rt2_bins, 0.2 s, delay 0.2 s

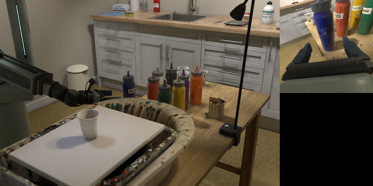R 253 635 95, -35 92 -20, 93 36 0, 94. Camera 1681 568 703, -91 13 -39, 15 99 -3

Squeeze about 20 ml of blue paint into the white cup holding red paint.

0 122 147 121 130 129 126 0
